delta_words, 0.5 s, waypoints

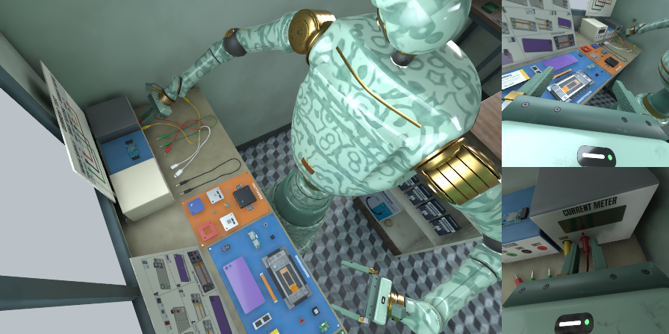R -382 916 657, -74 54 -41, -49 -1 87, 22. L 309 785 22, -88 29 37, 38 -3 93, 110. Base. Camera 961, 6 90 44, 100 -7 0

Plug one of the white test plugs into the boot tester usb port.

R right 24 up 29 near 2 L right 0 B500500500
